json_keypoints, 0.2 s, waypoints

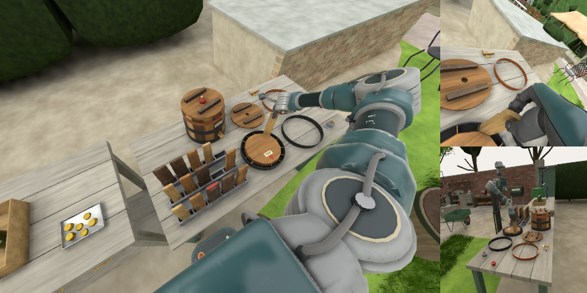R 473 -609 195, 5 -1 -100, 54 -84 4, 8, tips 14 34 124, 23 56 126, 7 57 125, -10 43 56, -22 42 51. Base. Head -31 58. Camera 111 -42 836, 45 -27 -85, -52 -85 0
{"arm": {"points": [467.2, -607.5, 315.1, 465.5, -597.2, 194.7, 480.5, -620.5, 195.7], "thumb": [14.4, 33.9, 124.0], "index": [22.9, 55.7, 125.7], "middle": [6.8, 57.5, 124.8], "ring": [-10.0, 42.8, 56.0], "little": [-22.0, 42.0, 51.0]}, "base": [0.0, 0.0, 0.000], "head": [-0.548, 1.008]}

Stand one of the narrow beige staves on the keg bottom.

{"arm": {"points": [467.3, -607.3, 313.9, 467.5, -600.1, 193.7, 478.3, -616.9, 194.3], "thumb": [16.4, 39.9, 122.0], "index": [21.9, 50.7, 123.7], "middle": [6.8, 55.5, 123.8], "ring": [-10.3, 42.2, 56.2], "little": [-21.6, 42.1, 50.9]}, "base": [0.0, -0.1, 0.000]}
